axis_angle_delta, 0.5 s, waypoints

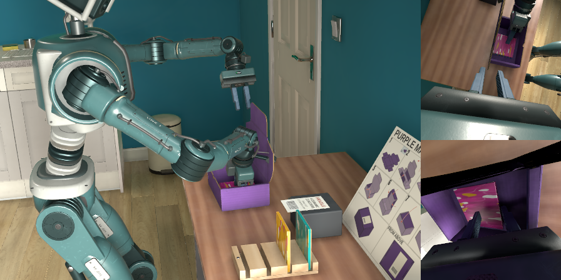R 458 -19 794, -1 41 -91, 3 -91 -41, 46. L 518 191 997, 5 -50 -86, -100 -5 -3, 26. Base. Camera 152 -1653 1520, 13 94 -32, 99 -15 -5

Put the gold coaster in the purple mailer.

right position: -0.6 -1.5 5.0; rotation: -0.26 -0.10 0.96 2.4; gripper: 3.1
left position: 0.0 0.0 0.0
base: 0.0 0.0 0.0
